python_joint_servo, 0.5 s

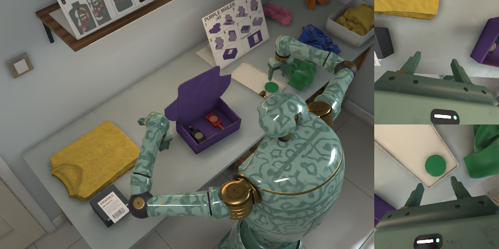R joints 79 84 -68 97 124 -110 73, 434 -517 110, -1 0 -100, -42 -91 0, 67. L joints 87 49 -63 112 133 -134 98, 492 234 174, 9 -1 -100, -19 -98 0, 75. Torso joints 253. Base. Camera -155 717 1422, 42 -43 -80, -71 -71 0
right.servo_j([1.383, 1.473, -1.189, 1.693, 2.162, -1.928, 1.271])
right.gripper.move(0.067)
left.servo_j([1.526, 0.850, -1.091, 1.948, 2.318, -2.337, 1.707])
left.gripper.move(0.075)
torso.move(0.253)
base.move(0.000, 0.000, 0.000)

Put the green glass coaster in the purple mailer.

right.servo_j([1.242, 1.394, -1.233, 1.575, 1.992, -1.679, 1.114])
right.gripper.move(0.098)
